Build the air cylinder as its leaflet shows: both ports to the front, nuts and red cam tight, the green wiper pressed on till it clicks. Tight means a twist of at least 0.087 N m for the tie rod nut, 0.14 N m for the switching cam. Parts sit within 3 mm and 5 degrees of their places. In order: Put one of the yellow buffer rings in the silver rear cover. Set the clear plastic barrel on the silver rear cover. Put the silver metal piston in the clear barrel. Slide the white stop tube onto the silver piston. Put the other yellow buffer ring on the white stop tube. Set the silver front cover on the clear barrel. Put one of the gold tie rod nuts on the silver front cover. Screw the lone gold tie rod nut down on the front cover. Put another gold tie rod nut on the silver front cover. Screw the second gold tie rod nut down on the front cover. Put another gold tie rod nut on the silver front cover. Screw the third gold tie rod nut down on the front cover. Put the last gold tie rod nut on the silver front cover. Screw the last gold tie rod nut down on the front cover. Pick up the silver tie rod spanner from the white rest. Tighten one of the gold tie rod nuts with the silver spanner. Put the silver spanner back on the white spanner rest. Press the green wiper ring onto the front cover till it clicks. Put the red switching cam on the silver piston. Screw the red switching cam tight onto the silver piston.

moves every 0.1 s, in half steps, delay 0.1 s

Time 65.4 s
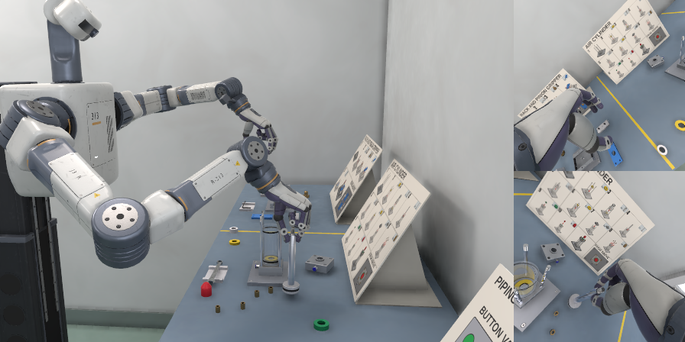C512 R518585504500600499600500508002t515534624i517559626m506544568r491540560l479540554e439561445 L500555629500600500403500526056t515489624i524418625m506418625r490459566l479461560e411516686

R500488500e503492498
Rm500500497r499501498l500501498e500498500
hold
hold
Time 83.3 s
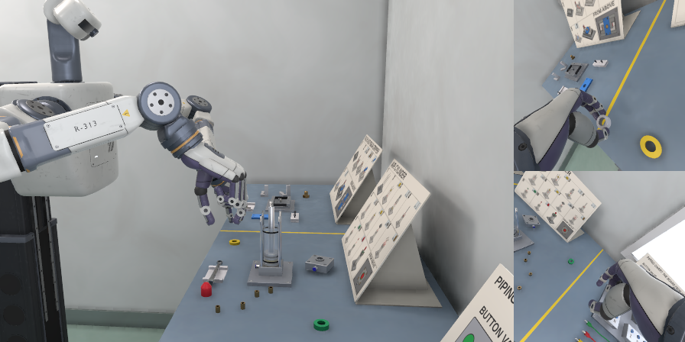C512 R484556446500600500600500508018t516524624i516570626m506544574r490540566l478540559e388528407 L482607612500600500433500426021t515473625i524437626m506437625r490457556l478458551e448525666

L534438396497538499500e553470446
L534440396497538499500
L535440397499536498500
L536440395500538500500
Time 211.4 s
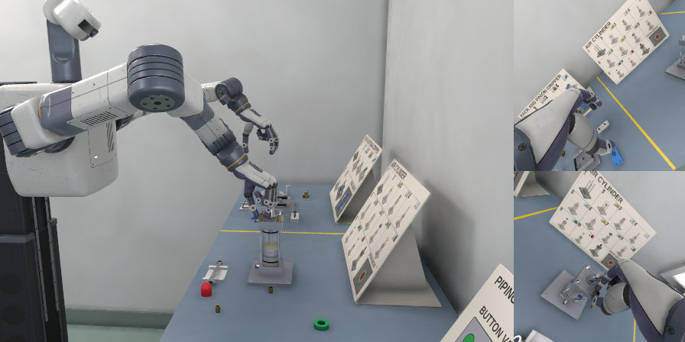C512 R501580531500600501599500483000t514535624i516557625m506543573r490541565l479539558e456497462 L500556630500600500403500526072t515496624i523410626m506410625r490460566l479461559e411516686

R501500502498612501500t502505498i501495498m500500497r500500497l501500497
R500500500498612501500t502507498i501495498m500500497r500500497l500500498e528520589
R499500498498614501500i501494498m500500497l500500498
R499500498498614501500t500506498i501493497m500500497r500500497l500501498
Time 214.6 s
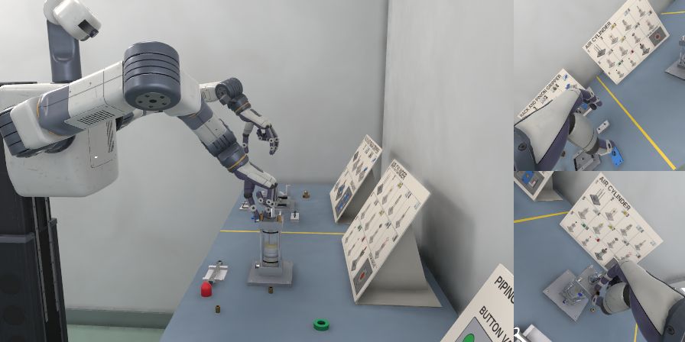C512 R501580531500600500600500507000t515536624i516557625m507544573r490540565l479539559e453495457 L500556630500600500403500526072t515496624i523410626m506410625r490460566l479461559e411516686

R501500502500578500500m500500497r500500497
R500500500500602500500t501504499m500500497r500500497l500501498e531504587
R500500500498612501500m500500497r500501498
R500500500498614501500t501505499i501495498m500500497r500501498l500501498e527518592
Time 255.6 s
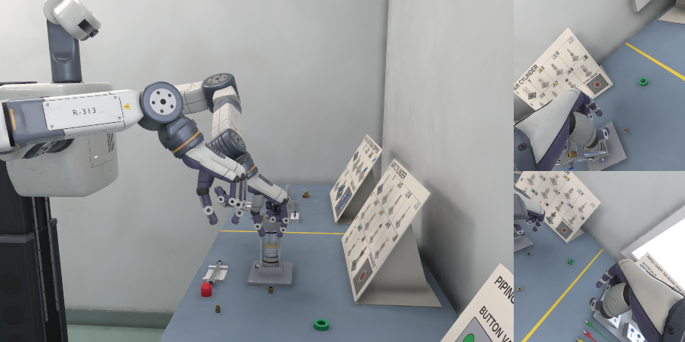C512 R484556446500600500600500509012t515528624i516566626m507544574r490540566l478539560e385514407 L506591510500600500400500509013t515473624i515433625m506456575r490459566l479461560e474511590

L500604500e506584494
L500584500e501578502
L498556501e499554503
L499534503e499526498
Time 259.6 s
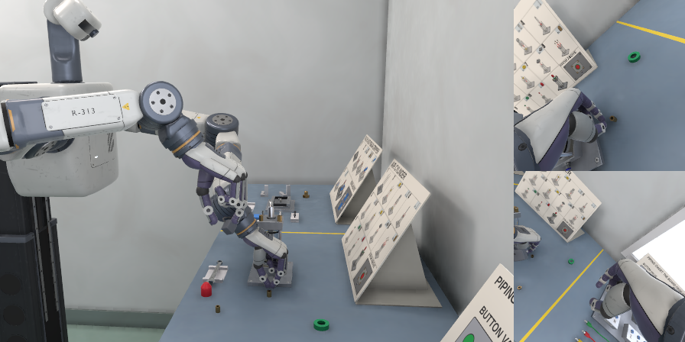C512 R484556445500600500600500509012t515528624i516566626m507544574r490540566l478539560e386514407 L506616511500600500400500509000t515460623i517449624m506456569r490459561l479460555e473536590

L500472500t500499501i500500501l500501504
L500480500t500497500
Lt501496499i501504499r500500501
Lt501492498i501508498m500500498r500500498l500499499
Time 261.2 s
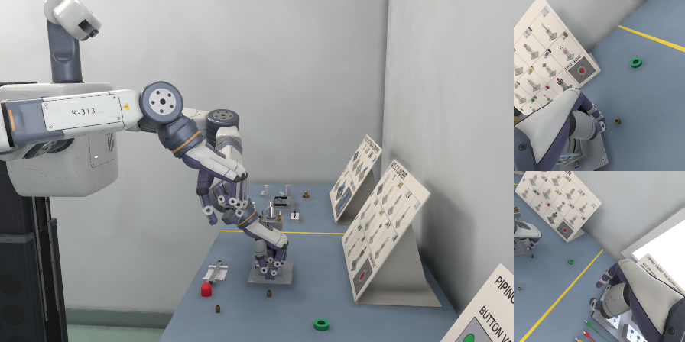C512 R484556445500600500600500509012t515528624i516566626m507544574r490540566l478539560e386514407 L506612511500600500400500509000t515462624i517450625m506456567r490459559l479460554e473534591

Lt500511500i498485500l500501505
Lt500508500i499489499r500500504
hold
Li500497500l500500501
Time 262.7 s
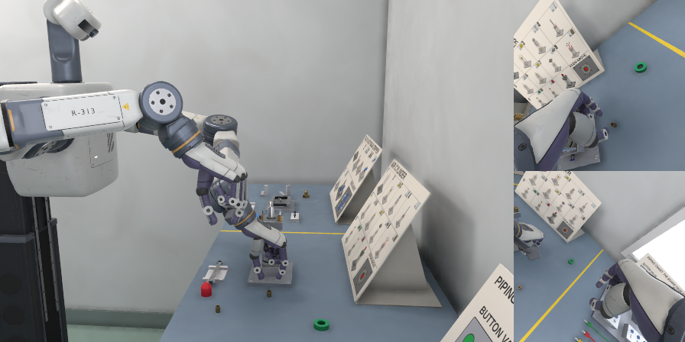C512 R484556445500600500600500508012t515528624i516566626m507544574r490540566l478539560e386514407 L505610506500600500400500494014t515473624i515433626m506456574r490460566l478461559e472537586

L499500498500496500500
hold
L500500500
hold
hold
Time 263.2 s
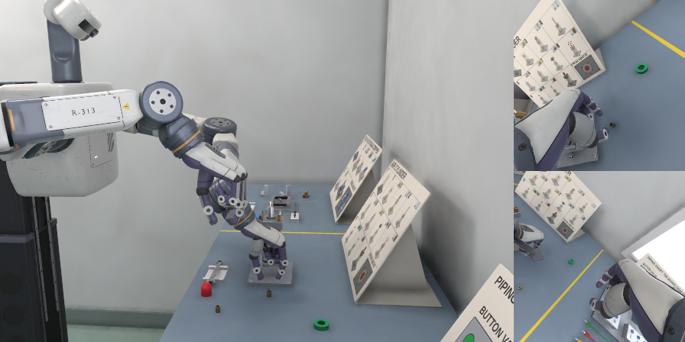C512 R484556445500600500600500509012t515528624i516566626m507544574r490540566l478539560e386514407 L505610506500600500400500492014t515473624i515433626m506456574r490460566l478461559e471539584

hold
L500504500500496500500
L500508500500490500500e494522494
L500516500500478500500e486542483
L500522500500470500500e480552477
L499528498500468500500e476552471
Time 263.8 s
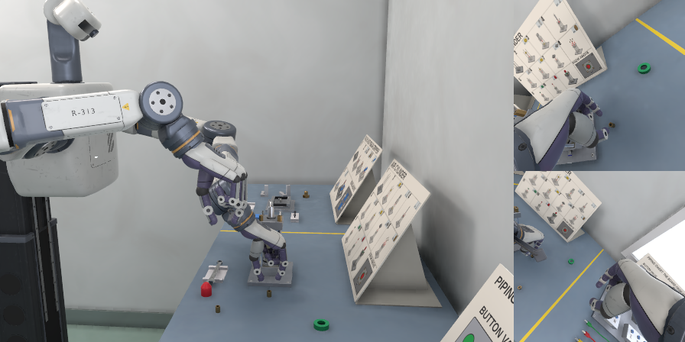C512 R484556445500600500600500508012t515528624i516566626m507544574r490540566l478539560e386514407 L505611506500600500401500485014t515473624i515433626m506456574r490460566l478461559e470542583

L500532500500470500500e473554474
L499532498500480500500e477544479
L500530500500488500500e482534488
L500520500e488524493
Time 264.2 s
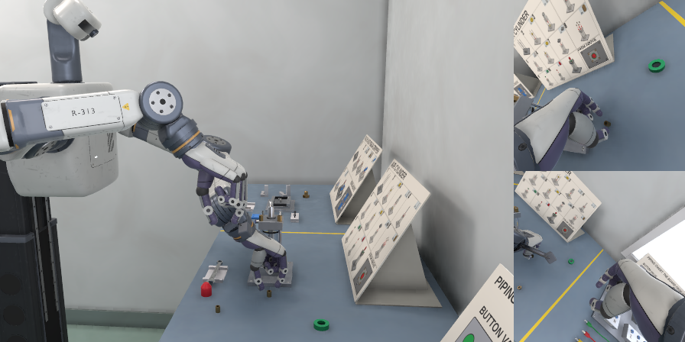C512 R484556445500600500600500508012t515528624i516566626m507544574r490540566l478539560e386514407 L505617506500600499406500466014t515473624i515433626m506456574r490460566l478461559e465553578

L500514500e491520497
hold
hold
L501500502
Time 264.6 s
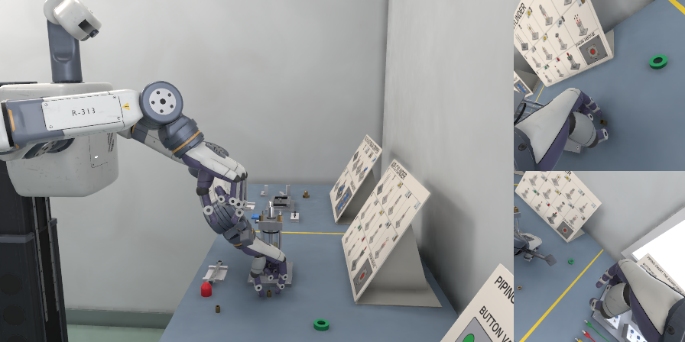C512 R484556445500600500600500509012t515528624i516566626m507544574r490540566l478539560e386514407 L505620506500600500406500465014t515473624i515433626m506456574r490460566l478461559e464556577

Lt500495500i500505500
hold
Lt500495500i500506500
Lt500496500i500506500
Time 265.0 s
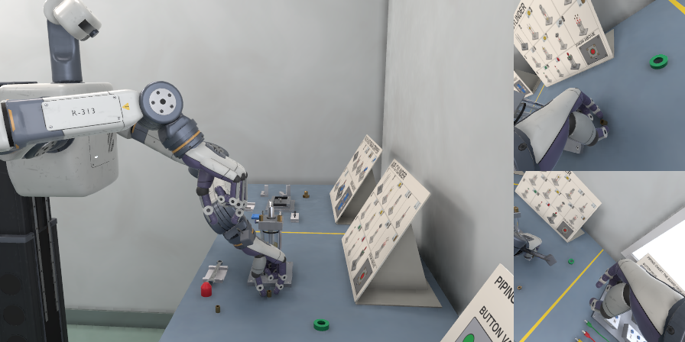C512 R484556445500600500600500509012t515528624i516566626m507544574r490540566l478539560e386514407 L505620506500600499406500465007t515469624i515437626m506456574r490460566l478461559e464556578

Lt500496500i501506500
Lt500496500i501506500
Lt500496500i501506500
Lt500497499i500504498
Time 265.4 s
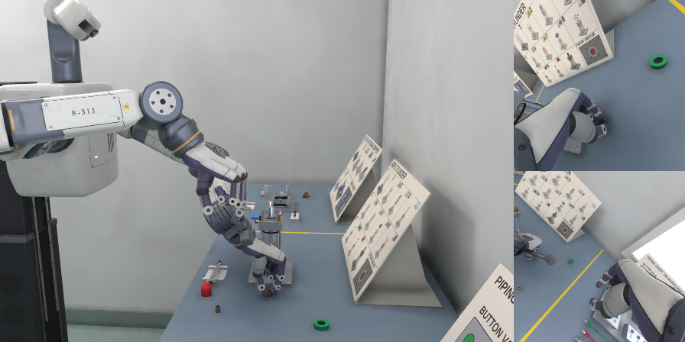C512 R484556445500600500600500509012t515528624i516566626m507544574r490540566l478539560e386514407 L505620506500600499406500465001t515465625i516443627m506456574r490460566l478461559e464556578

Lt500493497i501508496m500500498r500500498l501500499
Lt501488496i502511495m500500497r500500497l501500497
Lm500500497r500500497
Lm500500497r500500497l501500497
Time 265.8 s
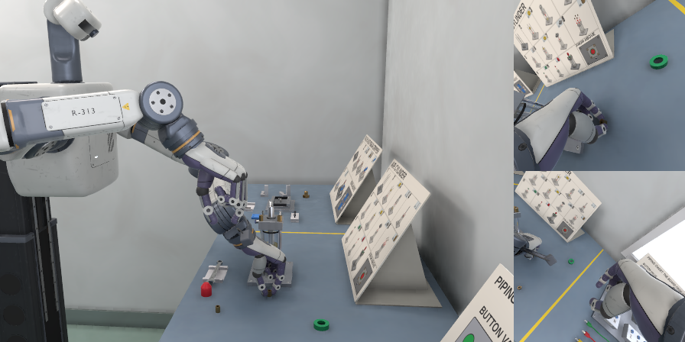C512 R484556445500600500600500509012t515528624i516566626m507544574r490540566l478539560e386514407 L505620506500600499406500465000t515465624i516444625m506456571r490460563l479461557e464556578

L500496500m500500497r500500497
L500492500m500500497r500500497l501499498
L500486500m500500497r500500497l500500498
L500478500
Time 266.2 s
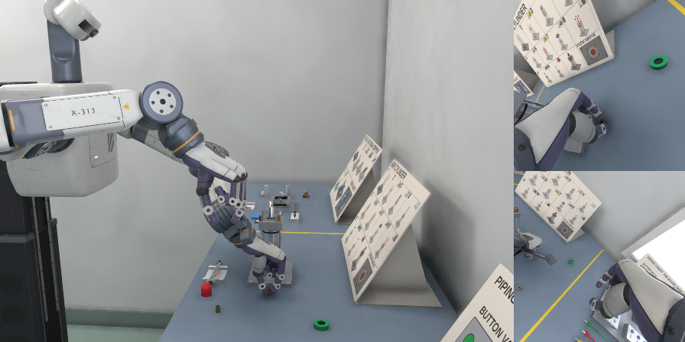C512 R484556445500600500600500509012t515528624i516566626m507544574r490540566l478539560e386514407 L505619506500600500406500465000t515464624i516444625m507456568r490460560l479461554e464555578

L499468498m500500497r500499497l500500498
L499468498
L500474500t502489496m500500497l500499499
L500486500
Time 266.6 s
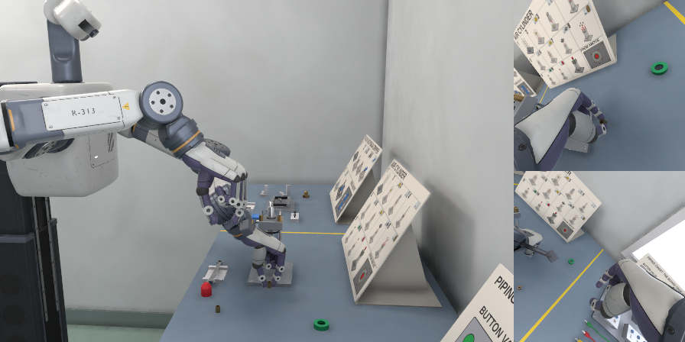C512 R484556445500600500600500509012t515528624i516566626m507544574r490540566l478539560e386514407 L505614506500600499406500465000t515464624i516444625m507456565r490459557l479461552e465553579

Lm500499498r500499499l500499499
hold
hold
Lt502490497r499498499l500499500
hold
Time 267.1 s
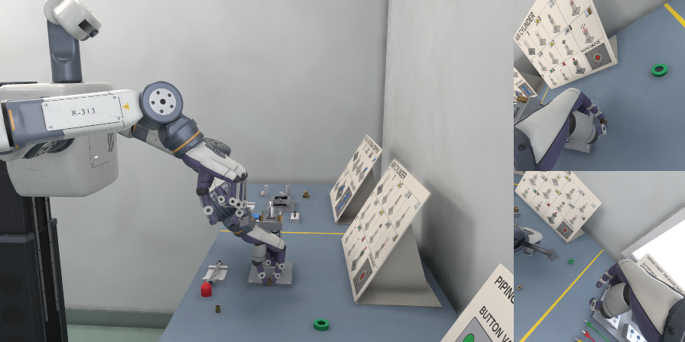C512 R484556445500600500600500509012t515528624i516566626m507544574r490540566l478539560e386514407 L505612506500600499406500465000t515464624i516444625m507455563r490458556l478459551e465553579

hold
L499488503
L499472506500498500500
L499442510
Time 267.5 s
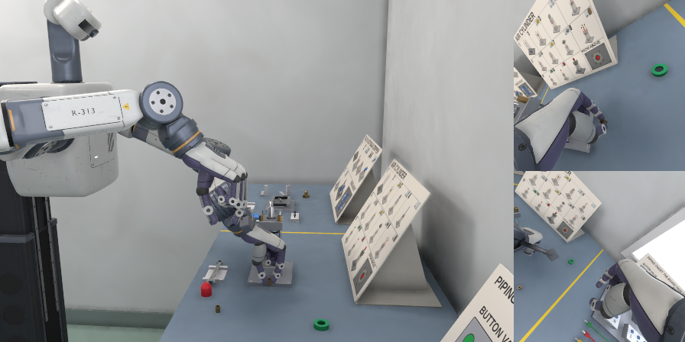C512 R484556445500600500600500509012t515528624i516566626m507544574r490540566l478539560e386514407 L505611506500600500406500465000t515464624i516444625m507455563r490457556l478458551e466552579

L499418513500496500500e519462514
L499394517500494500500e524444518
L499384520500494500500e528418517
L499380520500494500500e528398517
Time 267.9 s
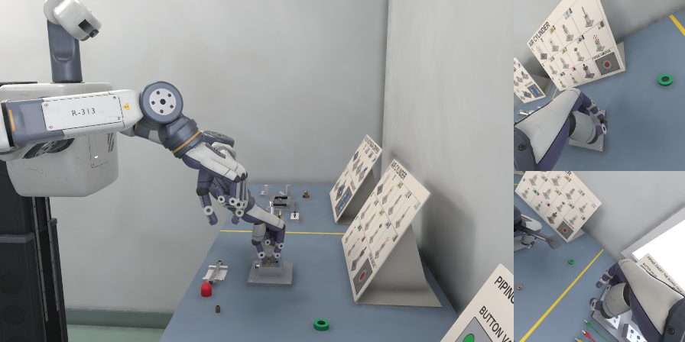C512 R484556445500600500600500509012t515528624i516566626m507544574r490540566l478539560e386514407 L505598508500600499407500463000t515464624i516444625m507455563r490457556l478458551e469546582

L498380523502494499500e524386518
L497382524502494499500e516390513
L497384528500492500500e509390521
L495404544500488500500e504396528
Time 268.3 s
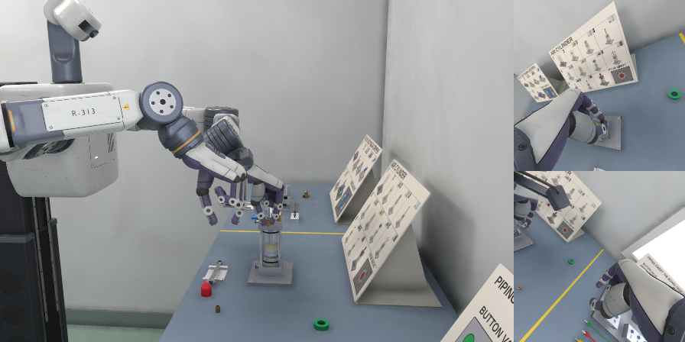C512 R484556445500600500600500509012t515528624i516566626m507544574r490540566l478539560e386514407 L504572513502600500409501458000t516464624i516444625m507455563r490457556l478458551e474521587

L495430561502482499500e500404543
L493468584502476499500e497416557
L493498598502472499500e497440564
L491532599502472499500e501478567
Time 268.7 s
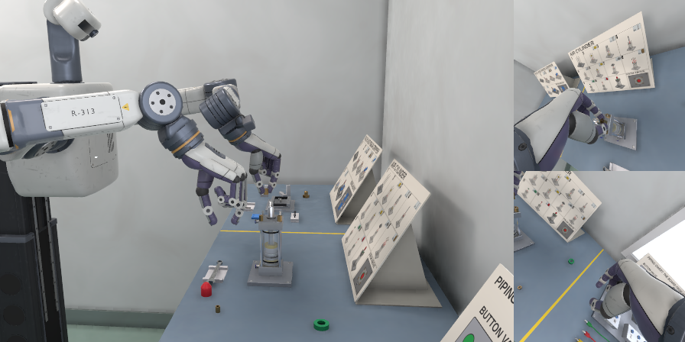C512 R484556445500600500600500509012t515528624i516566626m507544574r490540566l478539560e386514407 L503561523503600500414502450000t516464624i516444625m507455563r490457556l478458551e474508593

L493554587502476499500
L495566561502482499500
L498564540502488499500
L499550520
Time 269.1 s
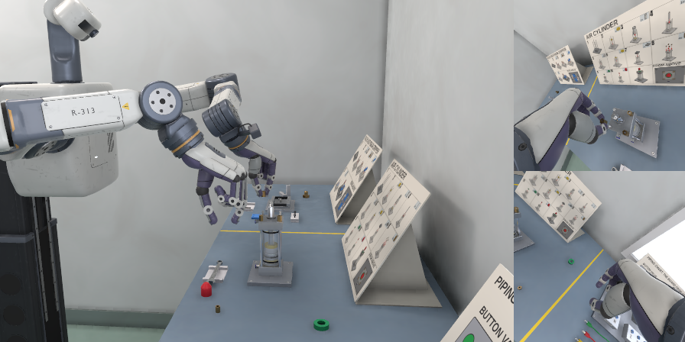C512 R484555446500600500600500509012t515528624i516566626m507544574r490540566l478539560e386514407 L502571541504600501424504436000t516464624i516444625m507455563r490457556l478458551e474509605

L500530507
L498514501
hold
hold
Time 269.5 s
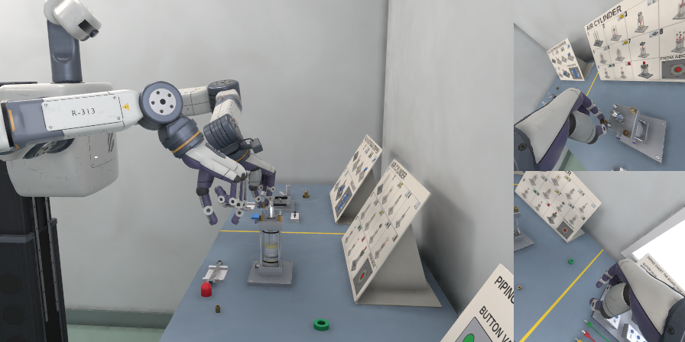C512 R484556445500600500600500508012t515528624i516566626m507544574r490540566l478539560e386514407 L502576542504600502425504434000t516464624i516444625m507455563r490457556l478458551e475512606

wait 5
L500502500
L500506500
L500508500
L500510500
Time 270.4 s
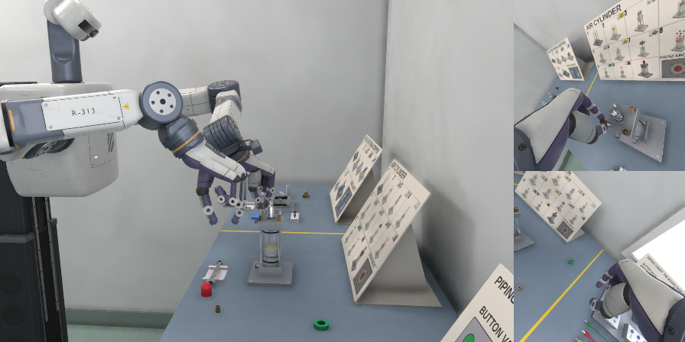C512 R484556445500600500600500509012t515528624i516566626m507544574r490540566l478539560e386514407 L502577542504600502425504435000t516464624i516444625m507455563r490457556l478458551e475512606

L500510500
L500508500
L500506500
hold
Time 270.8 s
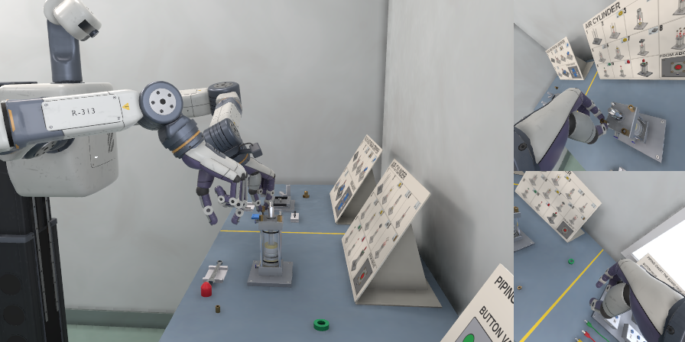C512 R484556445500600500600500509012t515528624i516566626m507544574r490540566l478539560e386514407 L502579542504600502425504435000t516464624i516444625m507455563r490457556l478458551e475513606

hold
hold
L500502500
L500506500
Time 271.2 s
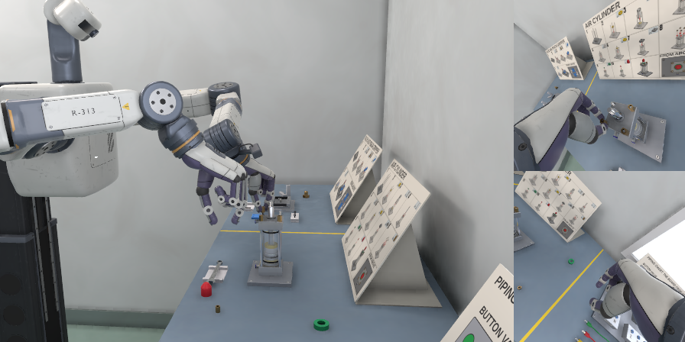C512 R484556445500600500600500509012t515528624i516566626m507544574r490540566l478539560e386514407 L502579542504600502425504435000t516464624i516444625m507455563r490457556l478458551e475513606

L500508500
L500508500
hold
hold
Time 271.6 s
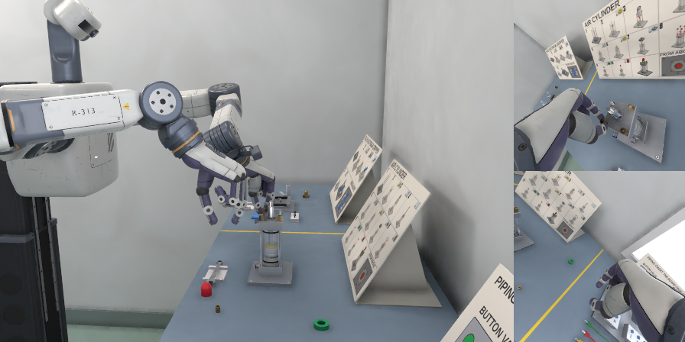C512 R484556446500600500600500509012t515528624i516566626m507544574r490540566l478539560e386514407 L502580543504600502425504435000t515464624i516444625m507455563r490457556l478458551e475514606

hold
L502500499499500506500
L503500498497502509500
L502500499497514507500
L502500499499532503500e498488526
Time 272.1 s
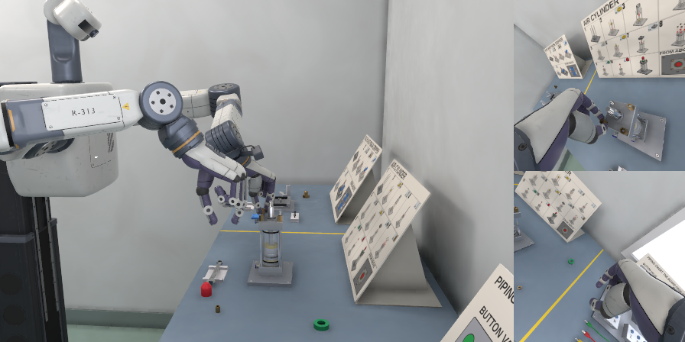C512 R484556445500600500600500509012t515528624i516566626m507544574r490540566l478539560e386514407 L502580543501600501424502435000t515464624i516444625m507455563r490457556l478458551e475514606

L500500500500566500500
L502500499500596500500e488476580
L500500500498614501500
L500500500498616501500e476488602
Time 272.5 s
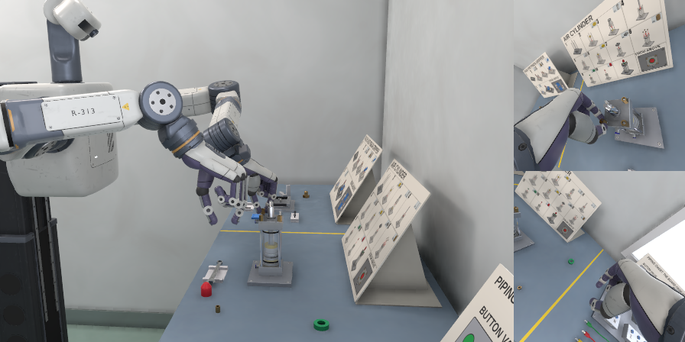C512 R484556445500600500600500509012t515528624i516566626m507544574r490540566l478539560e386514407 L502580542500600501403500477000t515464624i516444625m507455563r490457556l478458551e473511620

L499500498497590499500
L499500498499562498500
L499500498499530498500
L499500498
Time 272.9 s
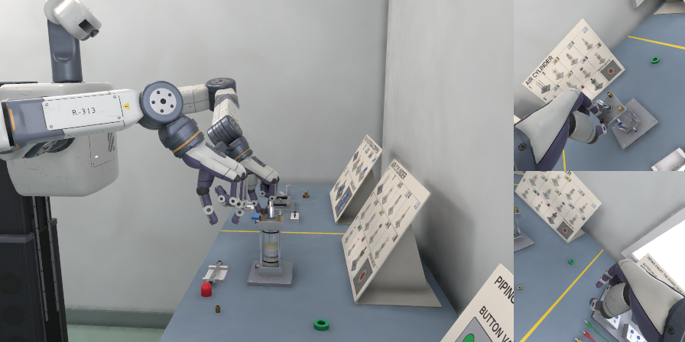C512 R484556446500600500600500509012t515528624i516566626m507544574r490540566l478539560e386514407 L502580542500600500404500528000t516464624i516444625m507455563r490457556l478458551e470510630

hold
hold
L499498498501498502500t501495498i501505498
L499498498501494502500t501500500i500501500
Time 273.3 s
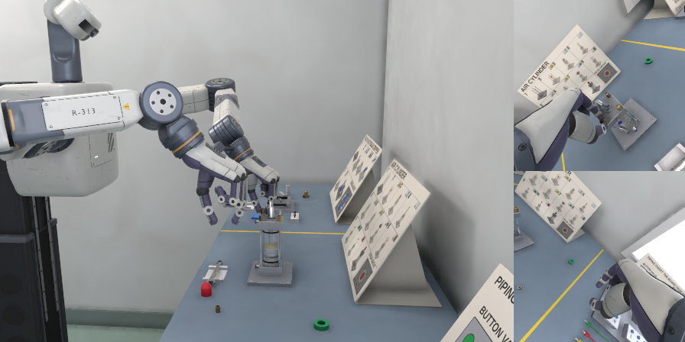C512 R484556446500600500600500509012t515528624i516566626m507544574r490540566l478539560e386514407 L502580542501600500405501532000t516464624i516444625m507455563r490457556l478458551e470511631

L499496498500482500500t500502500i500498500
L499498498500466500500t500504500i499496500e508496473
L499500498500436500500t500505500i499496500
L502500499500410500500t500502500e520502422
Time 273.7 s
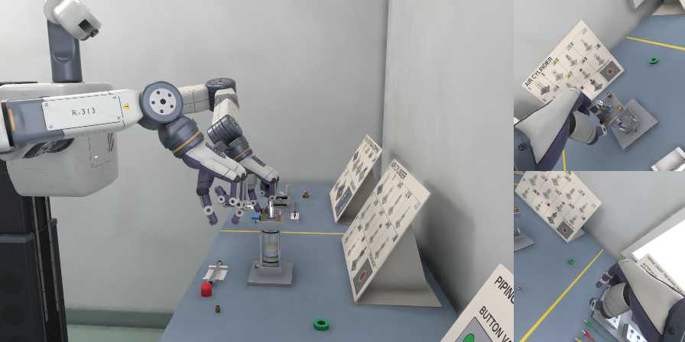C512 R484556445500600500600500509012t515528624i516566626m507544574r490540566l478539560e386514407 L502580542500600500402500522004t515466624i516441626m507455563r490457556l478458551e471510629

L502500499500392500500t500501500i500497500m500501504r500502504l501502502
L502500499502388499500r500501503l501503503e517516402
L500502500503386501500m500501507r500502506l500501505
L500500500503388501500t500501501m500500505r500500504l500500504e505508410
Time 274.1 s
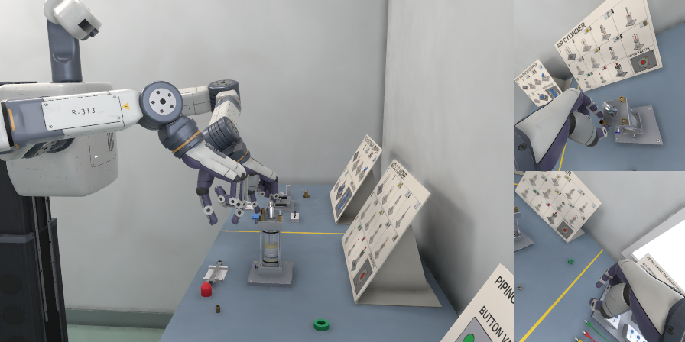C512 R484556445500600500600500508012t515528624i516566626m507544574r490540566l478539560e386514407 L502580542500600499412500452008t515469624i516437626m507456566r490458559l479461554e475513609

L499500503501386502500m500499504r500500504l501501503e498484410
L499500503503388501500m499500502r500500502l501501503e491460410
L498500501503388501500m499500502r500500502e486460418
L499498498500394500500m500500502r500500502
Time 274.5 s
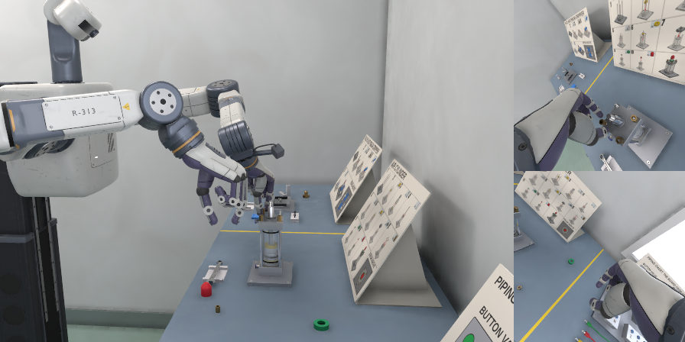C512 R484556446500600500600500508012t515528624i516566626m507544574r490540566l478539560e386514407 L502580543500600500460500408009t515470625i516437626m507456571r490459564l479462558e474511596

L500498500500416500500m500500502l500499501
L499500503500442500500t499494500i500506500m500501502r500501501e503534486
L500502500500470500500r500501501e498504489
L500502500500486500500t500494500i501506500e494478487
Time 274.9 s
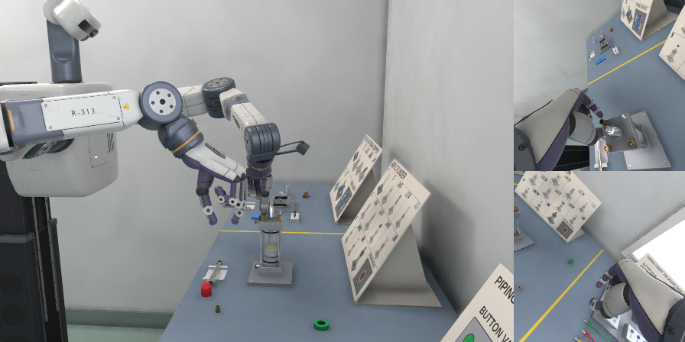C512 R484556445500600500600500509012t515528624i516566626m507544574r490540566l478539560e386514407 L502580542500600500519500402004t515467625i516439626m506457574r490459566l479461560e473512588

L499498498500498500500t501495498i501505498m500500499
L500498500500506500500t500497499i500502499m500499500
L498500501500518500500t500497499e503508512
L501500502500534500500t500496499i500504499
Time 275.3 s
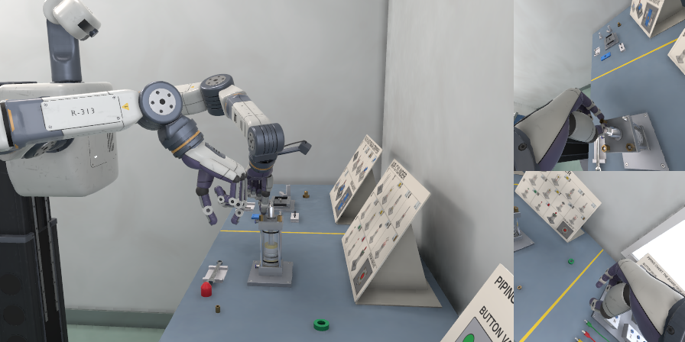C512 R484556445500600500600500508012t515528624i516566626m507544574r490540566l478539560e386514407 L502580542500600500521500402000t515464624i516442625m506456574r490460566l479461560e473509586

L498500501500564500500t501492498i502508498m500500498r500500498l500500498
L498498501500590500500t501487496i502512496m500500497r500500497l501500497
L498498501500608500500m500500497r500500497e498456547
L501500502500612500500m500500497r500500497l501499497e499466560
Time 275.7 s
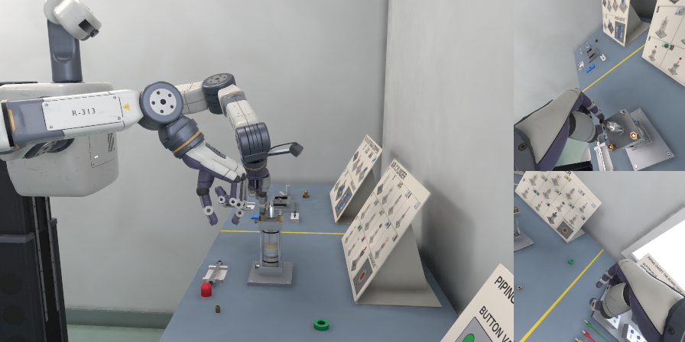C512 R484556445500600500600500509012t515528624i516566626m507544574r490540566l478539560e386514407 L502580542500600500475500403000t515464624i516443625m506456572r490460564l479461557e473505593

L501500502500614500500t500489496m500500497r500500497
L501498502500614500500i501510497m500500497r500500497l500500498
L501498502500614500500t500490497m500500497r500500497l500500498e493474587
L501498502500612500500m500500497l500500498
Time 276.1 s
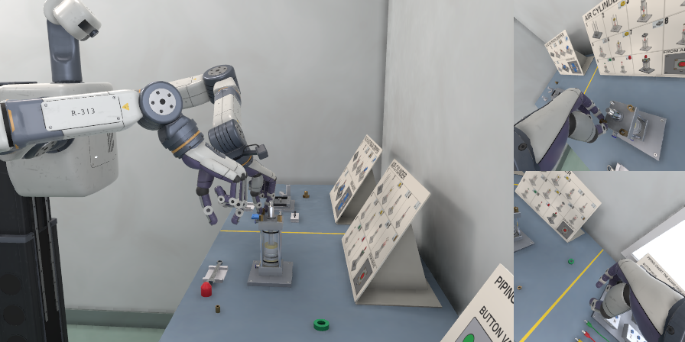C512 R484556445500600500600500509012t515528624i516566626m507544574r490540566l478539560e386514407 L502580542500600501416500446000t515464624i516444626m506456568r490460560l479460555e473500607

L500498500497612499500t500490497i501509497m500500497r500499497l500499498e484486595
L500500500497608499500t500492497i501507497m500500497l500499498
L500498500497586499500t500494498i501506498r500499499
L500498500499558498500t500496499i501504499m500500499r500499500l501500500
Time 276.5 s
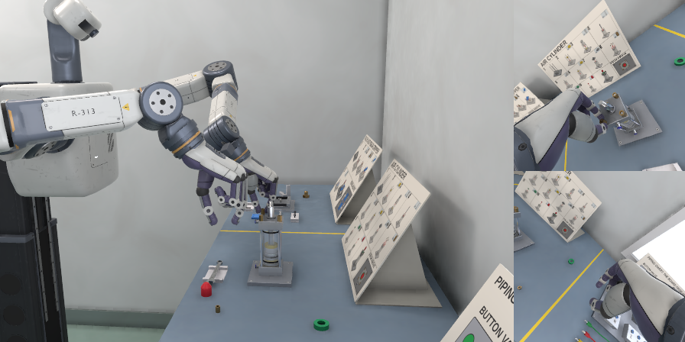C512 R484556445500600500600500509012t515528624i516566626m507544574r490540566l478539560e386514407 L502580542500600501400500506000t515464624i516443626m506455565r490459557l478459552e470498620

Lt500499500i500502500m500500501l500500501
L502500499498502501500t500501500i500500499r500501500
L502500499498482501500t500503500i500498500r500501500e503494486
L502500499498466501500t500505500i500496500
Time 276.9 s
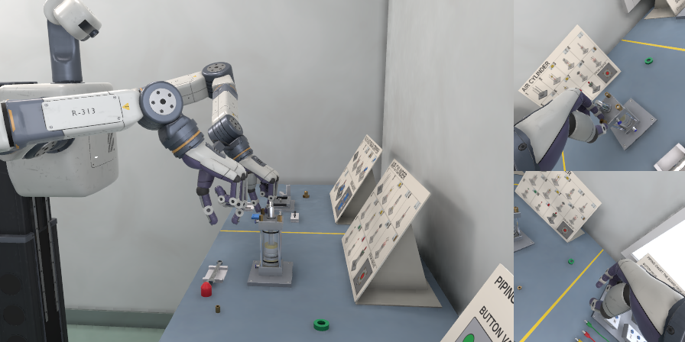C512 R484556445500600500600500508012t515528624i516566626m507544574r490540566l478539560e386514407 L502580542500600500405500530002t515465625i516442626m506455565r490459557l478459552e469499626

L502500499500438500500t500506500i499494500m500501503r500500502l500500502
L499500498501410502500t500503500m500501504r500499505e516502420
L499500498501394502500i499498500m500500503r500501505l501502504
L501500497502388499500m500500502r500501504e514514402
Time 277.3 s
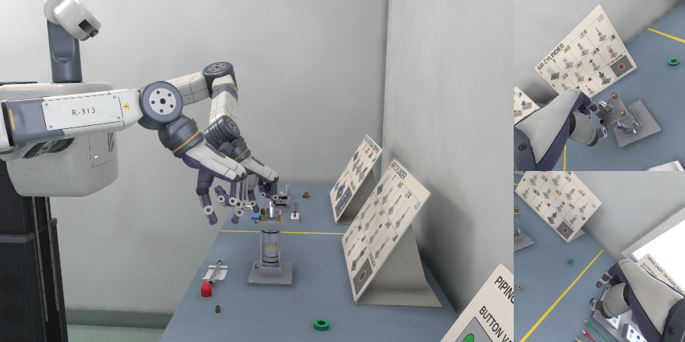C512 R484556446500600500600500509012t515528624i516566626m507544574r490540566l478539560e386514407 L502580542500600500400500495009t515470625i515437626m506456568r490459560l478459554e471499618

L500502500502388499500m500500502r500501503l500500503
L500500500503386501500m500500502l500500502e506524412
L501500502501386502500m500500502r500500502l500500502
L500500500501386502500m500500502
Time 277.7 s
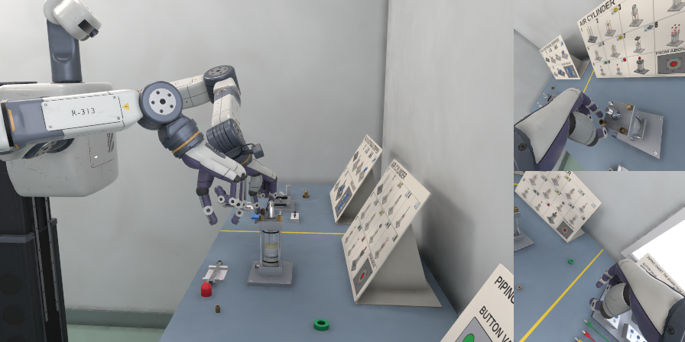C512 R484556445500600500600500509012t515528624i516566626m507544574r490540566l478539560e386514407 L502580542500600500436500423009t515470624i515436626m507456571r490460565l478461558e473504598

L498502501501388502500m500500502e500536442
L498500501500394500500m500500502
L498498501502416499500
L497500499500444500500t500495500i501507500
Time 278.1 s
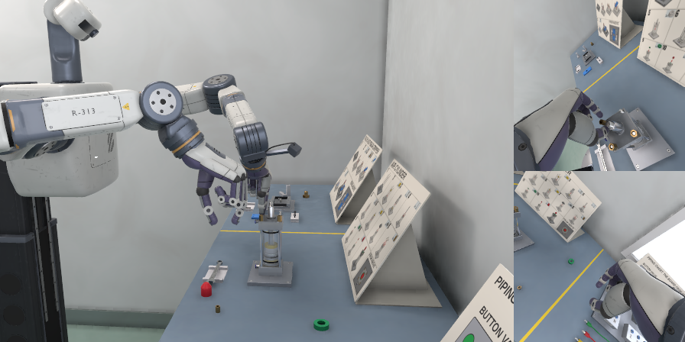C512 R484556445500600500600500508012t515528624i516566626m507544574r490540566l478539560e386514407 L502580542500600500502500400009t515470624i515436626m507456573r490460566l478461559e473511589

L497502499501470502500e497502485
L500502500500486500500t500495500e494478484
L502500499500496500500t500498499i500504499
L501498502500504500500t500494498i501507498m500500499r500499499
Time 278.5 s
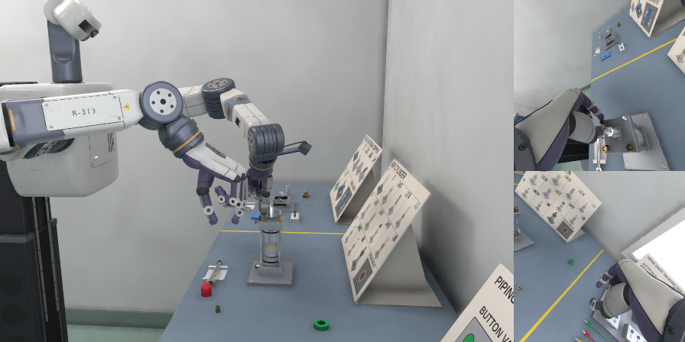C512 R484556445500600500600500509012t515528624i516566626m507544574r490540566l478539560e386514407 L502580542500600500522500402002t515466625i516442626m507456574r490460566l478461559e473509586

L498500501500518500500t501490497i502511496m500500497r500500497l501500497e503508512
L500500500500534500500t501490497i502513495
L500500500500564500500t501489497i502512496m500500497r500500497
L500498500500592500500i502511496m500500497r500500497l501500498
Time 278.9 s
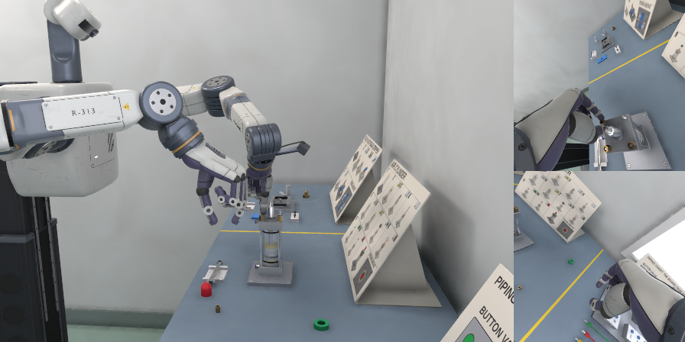C512 R484556446500600500600500509012t515528624i516566626m507544574r490540566l478539560e386514407 L502580542500600500508500400000t515465624i516444625m507456571r490460563l479461557e473509589

L500498500500608500500m500500497r500500497l500500498e498456547
L500500500500612500500m500500497r500500497l500500498
L501500502500612500500t501490497m500500497r500500497l500500498
L500500500500612500500
